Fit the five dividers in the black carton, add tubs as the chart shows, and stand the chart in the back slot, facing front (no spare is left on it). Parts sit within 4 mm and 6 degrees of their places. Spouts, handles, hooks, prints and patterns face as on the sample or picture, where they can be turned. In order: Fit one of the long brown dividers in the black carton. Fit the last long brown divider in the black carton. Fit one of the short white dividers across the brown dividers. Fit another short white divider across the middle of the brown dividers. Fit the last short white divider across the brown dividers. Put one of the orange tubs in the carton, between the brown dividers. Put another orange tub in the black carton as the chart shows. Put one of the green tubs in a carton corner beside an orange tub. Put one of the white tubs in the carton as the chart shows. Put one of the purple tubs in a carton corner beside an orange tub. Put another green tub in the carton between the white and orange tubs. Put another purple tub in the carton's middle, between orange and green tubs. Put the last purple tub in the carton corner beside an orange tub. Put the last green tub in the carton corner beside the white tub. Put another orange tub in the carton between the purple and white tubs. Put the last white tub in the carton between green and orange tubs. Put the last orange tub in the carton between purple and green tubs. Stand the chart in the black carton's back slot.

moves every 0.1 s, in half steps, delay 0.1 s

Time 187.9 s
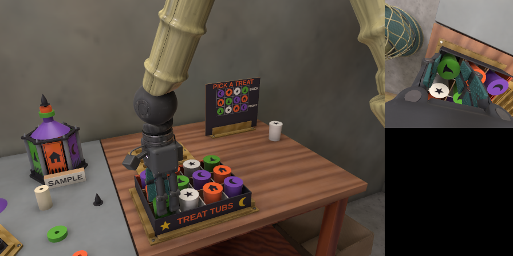C523 R480605392500600500453500589055e529441362

R501466498
R502454504500504500500
R509464518502514501500
R512480535500526500500
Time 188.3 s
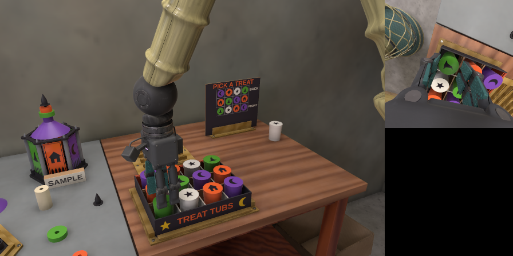C523 R481598393500600500456500590049e535438359

R516484547500532500500
R518482551501536498481
R521480551501538498500
R521480551500538500500
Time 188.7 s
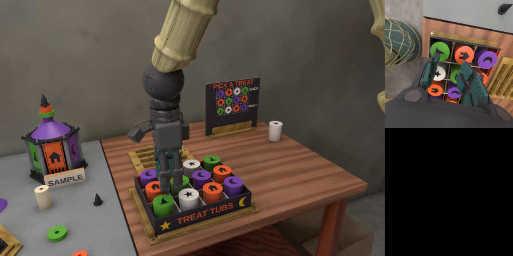C523 R485594404500600500480500598041e537437359

R520480552500538500500
R519480554501536498500
R518480551503536499500
R518480551503538499500
